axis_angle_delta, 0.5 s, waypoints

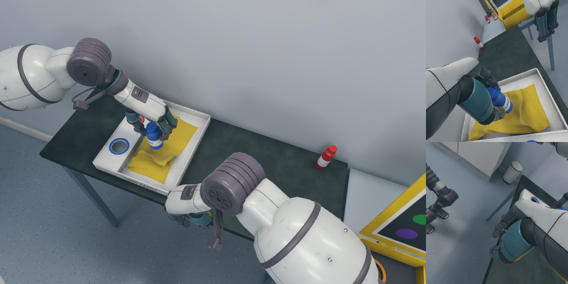R 498 -135 94, 1 -20 -98, -6 98 -20, 21, tips 21 37 153, 30 79 155, 6 79 155. L 668 87 113, 1 -1 -100, -31 95 -1, 33, tips 21 -32 153, 30 -87 154, 5 -84 154. Base. Camera 314 -240 777, 51 20 -84, 43 -90 4

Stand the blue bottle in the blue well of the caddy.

right position: 0.0 0.0 0.0; rotation: -0.99 0.11 0.02 0.1; gripper: 2.2; thumb: 0.0 -0.1 -0.1; index: 0.0 0.1 0.0; middle: 0.0 0.0 0.0
left position: -4.6 9.8 -0.6; rotation: 0.25 0.96 -0.13 0.6; gripper: 1.8; thumb: 0.1 -1.7 -0.4; index: 0.0 1.2 -0.3; middle: 0.0 0.5 -0.2
base: 0.0 0.0 0.0
